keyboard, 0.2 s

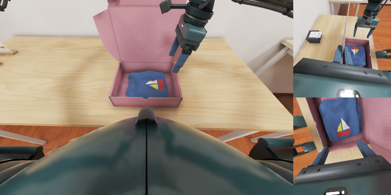R 101 217 320, -21 98 1, 3 0 100, 90. L -103 61 438, 82 56 10, -2 20 -98, 6. Base. Head 0 55. Camera 1167, 0 82 57, 100 0 0

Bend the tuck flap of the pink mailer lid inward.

L> f1 s4 i7
